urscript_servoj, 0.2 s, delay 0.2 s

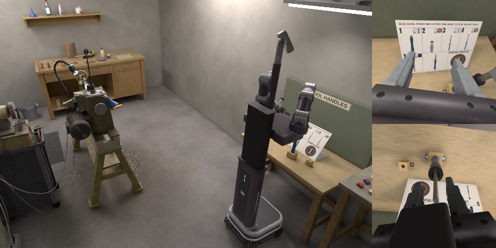R joints -33 45 30 65 3 47 -165, 436 65 368, -11 -3 -99, -28 96 0, 42. L joints 26 -2 86 87 135 50 7, 449 241 407, 80 -22 -55, -26 -96 0, 66. Torso joints 932. Base. Camera -1439 -1228 1524, 42 76 -49, 88 -48 0
servoj([-0.5773, 0.7842, 0.5282, 1.1264, 0.0498, 0.8130, -2.8809]) # right
rq_move(141) # right
servoj([0.4458, -0.0300, 1.5085, 1.5186, 2.3591, 0.8809, 0.1172]) # left
rq_move(77) # left
set_torso([0.932])
set_base([0.000, 0.000, 0.0000])

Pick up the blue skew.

servoj([-0.5784, 0.7615, 0.5399, 1.1486, 0.0504, 0.7967, -2.8797]) # right
servoj([0.4459, -0.0487, 1.5157, 1.5362, 2.3652, 0.8895, 0.1080]) # left
set_base([-0.010, -0.005, 0.0000])
